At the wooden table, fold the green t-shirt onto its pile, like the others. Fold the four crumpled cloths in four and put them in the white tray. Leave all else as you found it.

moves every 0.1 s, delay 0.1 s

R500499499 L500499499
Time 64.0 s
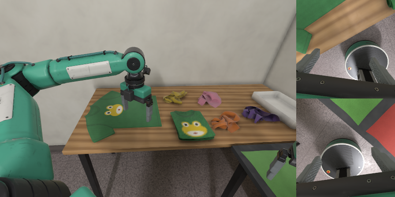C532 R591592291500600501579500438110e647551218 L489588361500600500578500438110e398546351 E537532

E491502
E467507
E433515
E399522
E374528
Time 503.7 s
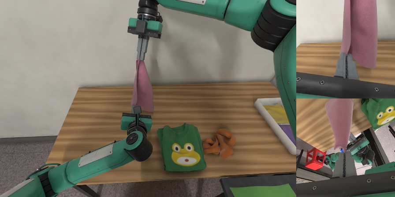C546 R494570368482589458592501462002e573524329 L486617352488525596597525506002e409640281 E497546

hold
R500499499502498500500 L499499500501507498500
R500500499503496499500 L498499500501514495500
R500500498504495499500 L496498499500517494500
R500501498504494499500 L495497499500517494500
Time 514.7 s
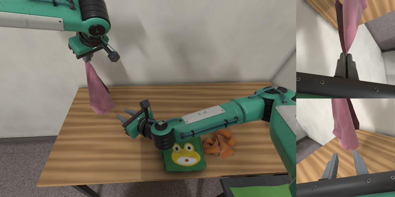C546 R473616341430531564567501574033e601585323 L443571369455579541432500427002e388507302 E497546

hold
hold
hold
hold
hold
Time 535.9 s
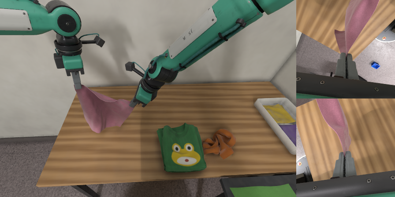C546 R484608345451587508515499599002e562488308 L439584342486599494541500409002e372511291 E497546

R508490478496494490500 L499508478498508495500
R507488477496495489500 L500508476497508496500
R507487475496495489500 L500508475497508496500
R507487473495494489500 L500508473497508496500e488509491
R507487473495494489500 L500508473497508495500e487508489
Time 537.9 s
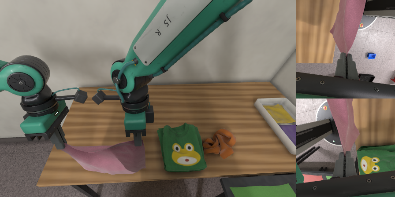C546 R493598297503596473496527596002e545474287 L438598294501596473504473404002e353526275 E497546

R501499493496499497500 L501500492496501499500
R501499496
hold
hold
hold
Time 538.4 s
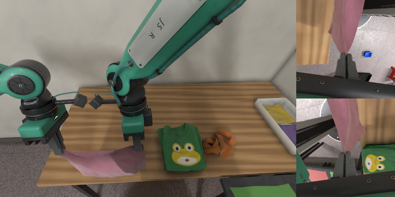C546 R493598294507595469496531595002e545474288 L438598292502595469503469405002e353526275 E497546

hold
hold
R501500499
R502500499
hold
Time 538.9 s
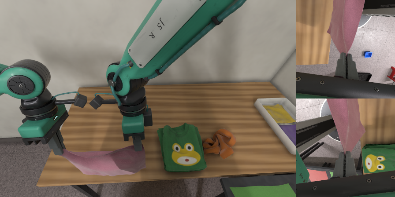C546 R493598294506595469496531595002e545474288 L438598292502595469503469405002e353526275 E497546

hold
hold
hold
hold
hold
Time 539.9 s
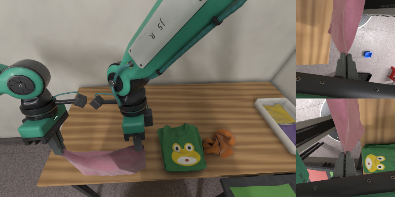C546 R493598294506595469496531595002e545474288 L438598292502595469503469405002e353526275 E497546

hold
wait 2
R502501494498500500500 L501501495498500500500
R502503489495500500500 L500503489495500500500
R503506484493500500500 L500506483493500500500
R504508480493500499500 L500508480493500500500
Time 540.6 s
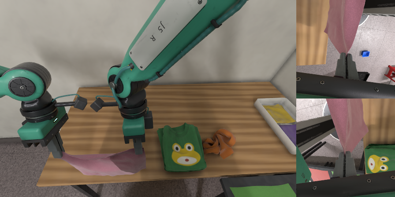C546 R494600291507593464496536593002e545476291 L438600288502593463503463407002e353528275 E497546

R504510479494500499500 L501510479494500500500e499505501
R503511481494500500500 L501511481494500500500e499505502
R502514484495500500500 L501513484495500500500e500507504
R502517488496500500500 L501516488496500500500
R501520490497500500500 L501520490497500500500e499516507
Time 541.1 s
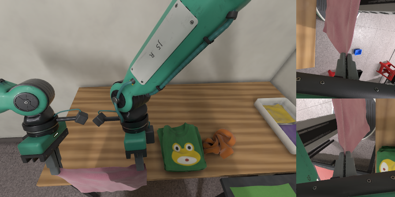C546 R495607282508589455496545589002e542481297 L437607280502589455503454411002e352531277 E497546

R501522491497500500500 L501522491497500500500e498522508
R501522493497500500500 L501522493497500500500
R502520496497500500500 L501520495497500500500
R502517500 L502517500
R501514505 L501514505501500500500
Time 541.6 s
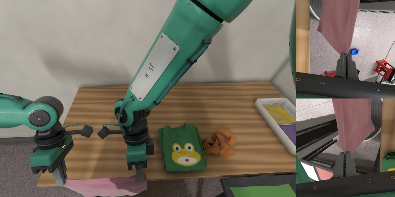C546 R495618280508587450497550587002e537490305 L438618277502587450503450414002e353540281 E497546

R500513511501500500500 L500513511
R500512517502500500500e503514514 L500512517502500500500e502510507
R500511521e510516518 L500511521e502514508
R500510524502500501500e508516516 L500510524e503512508
R500510524e504513512 L500510524501500500500
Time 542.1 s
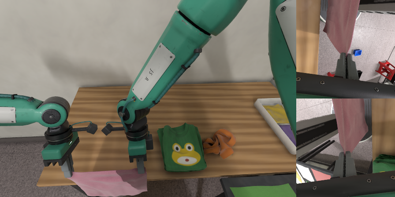C546 R494624289507588452496548588002e538497311 L437625287502587451503451413002e354545285 E497546

R500510523502500501500e506514513 L500510523502500500500
R500511522504501503500e513514514 L500510523503500500500
R500511523506502506500e515510511 L499511523504500501500
R500511524508502508500e513507508 L500511524504500501500
R499511525508502508500 L500511525504500500500
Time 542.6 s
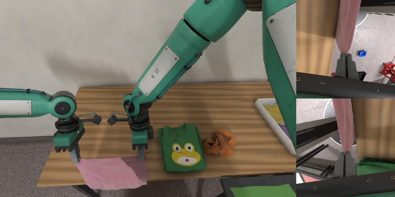C546 R494630302500591459495541591002e544502317 L437630299502590456503455411002e357546290 E497546

R498511525508502508500 L499511526504500500500
R498510525508502508500 L499510525504500500500
R498508525508503508500 L500508525504500500500
R498506524508503509500 L500506524505500501500
R498505524507502509500 L500504523505500501500e508498509
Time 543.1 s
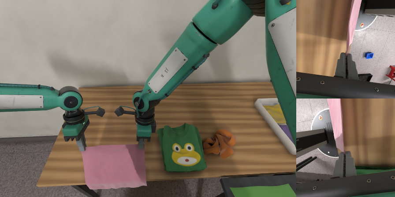C546 R493636316485595473494527596002e550505320 L437636313502592462503462408002e360548294 E497546

R497504523507501508500 L500503523504500500500
R496503525507501508500 L499503525504500500500
R495502525507502508500 L499503526504500500500
R494502525507502508500 L500502525504500501500
R494502524507502508500 L500501524504500501500
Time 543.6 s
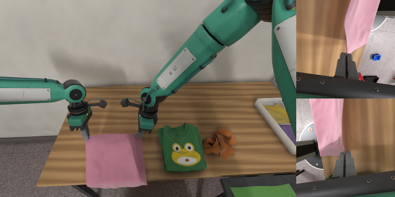C546 R490637329471594485494514599002e556508322 L436637326502595468503468405002e364548298 E497546

R495501521507502508500 L500501521505500500500e507497507
R496501517507502508500 L500501517505500500500e506498506
R497500511507502508500 L500500512504500500500
R497500507506501507500e512508505 L500499508504500500500
R499499503504501505500e509507504
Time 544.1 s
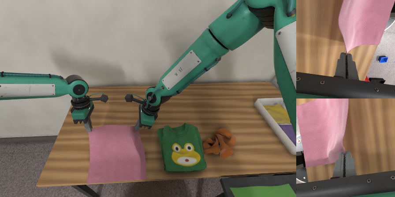C546 R487638337458591497496502600002e561512324 L436638335502597475503475403002e365548299 E497546

hold
R501499499 L501499499
hold
hold
R501499501503500504500 L501499501502500501500
R500499503505501508500 L501499503
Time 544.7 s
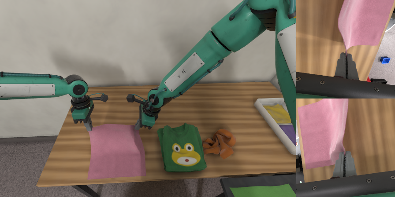C546 R487638338456590498496500600002e563512325 L436639335502597476503476403002e365547300 E497546

R500499505505501510500 L501499504503500500500
R500500505505501510500 L501499506
R500499505505501509500 L500499506502500500500
R500499505506502508500e517514504 L500499506
R501499506507502507500e517514504 L500499505
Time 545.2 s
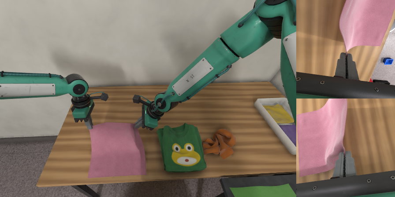C546 R487638341442581507499490600002e572518327 L435639338501598479503479402002e365548300 E497546

R501499505507502506500 L501499505
R500499505506502503500e507509503 L501499505
R500500505506502500500e500504502 L501499505
R500499505506503498500e495500501 L500499505
R501499505506503497500e491498500 L500499505
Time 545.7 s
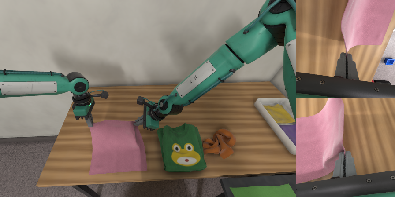C546 R487638344438576518503479598002e574521328 L435639341501598479503479402002e367548301 E497546

R501499505505502495500e488495499 L500499505
R501499505504502493500e483492498 L501499505
R500499505503502492500e480490497 L500499505
R500499505503502492500e480491497 L500499505
R501499506502501493500e483492497 L500499505
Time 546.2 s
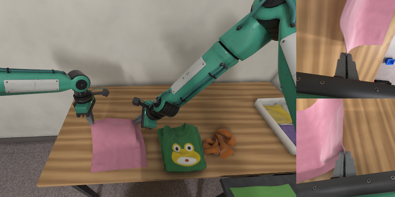C546 R487638347447581526504472596002e566516326 L435638345501598479503479402002e368548302 E497546

R501499505500501493500e485493497 L501499504
R501499505499501493500e485495497 L501499505
R500499505499501494500e485495497 L501499505
R501499506499501493500e485495497 L501499505501500500500
R502500506499501492500e486497498 L500500505502500500500
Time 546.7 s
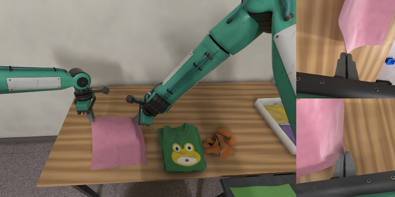C546 R486638350458587527502472596002e559513325 L435638348502598479503479402002e369548303 E497546

R503501506499501492500e486498498 L500501506503500501500
R504502506499501493500e487499499 L500502507503500501500
R506502507499501492500e487500499 L501502507504500500500
R506502507499501492500e488501499 L501502507504500500500
R505503506499500492500e490503500 L500502506503500500500
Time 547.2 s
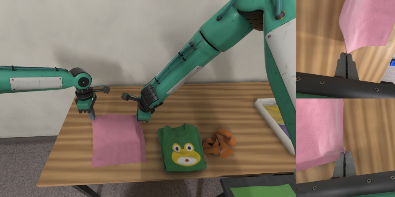C546 R488639354472593525500474597002e553512324 L435640351501599485503485401002e370549304 E497546

R505503505499500492500e495507503 L500502506503500500500
R505502505499501492500e499509505 L501502505503500500500
R505502503499501492500e502511506 L501501504503500501500
R504501502499501492500e502512506 L501500503503500501500
R503501501499501493500e501511505 L501500502503500500500
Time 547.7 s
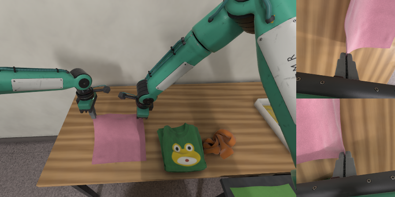C546 R490641357486596523497476597002e552515326 L435641355501599489503489401002e370549304 E497546

hold
hold
hold
hold
hold
R501499496500500498500e501504502 L501498496502500500500
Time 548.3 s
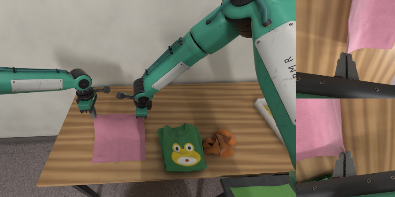C546 R491641358490597522497477597002e552516326 L435641355501600491503491400002e370549304 E497546

R502499492501500497500e502505503 L502498492504500500500
R503498486501500497500e505505503 L502498486505500501500
R503497481501500497500e507506503 L502498481505500501500
R503497478501501497500e507506503 L503497478505500500500
R503498477501501498500e509508504 L502497476505500500500
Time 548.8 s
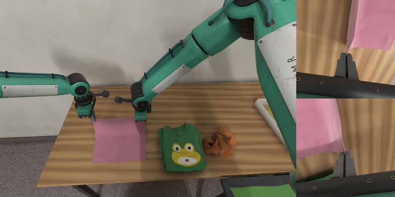C546 R491640351496597524497476597002e554518327 L435641348501600499504499400002e366547300 E497546

R503498476500500498500e510509505 L503498476504500500500
R504499476500500497500e510512506 L503499476504500500500
R504501478502500497500e507513506 L503501477506500501500
R503504478503500498500e505516506 L502504477508500501500
R503508476504501499500e503520507 L503508476509500501500
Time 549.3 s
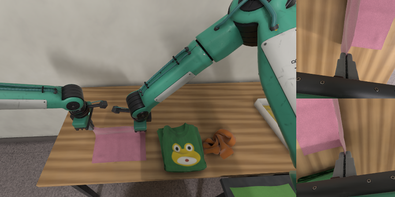C546 R493641339500597526496474596002e558523329 L436641336500599510504510401002e360547294 E497546

R503511476504501499500e504525509 L503511475509500500500
R504514477504500499500e501529509 L503514475509500500500e493518491
R503515478504500498500 L503515477509500501500e491525491
R503515479504501498500 L503515479509500501500e493524493
R502514481504501499500 L502514482509500500500
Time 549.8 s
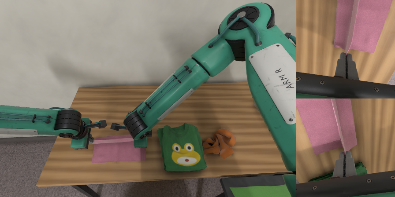C546 R494648328503594533496467594002e556534333 L437649325499596526504526404002e356556289 E497546

R502514484504500500500 L503513484508500500500
R503514486504500500500 L503514485506500501500
R503515487505500500500 L503514486506500501500e499523496
R503515488505500500500 L502515487506501500500e496527490
R501515488505500500500 L502515487506500500500e497525492
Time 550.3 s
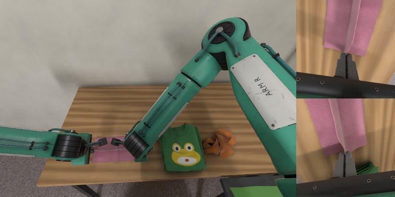C546 R494656321504592540496460592002e549542334 L438657317499593538503538408002e355567287 E497546

R501514489505500500500e495525503 L501515488506500500500
R502514490505500500500e498529503 L502513490506500501500
R503512492505500500500e499527502 L502511492506500501500
R502508494505500501500e500522501 L502508494506500501500
R501504495505500501500e502519501 L501505496505500500500
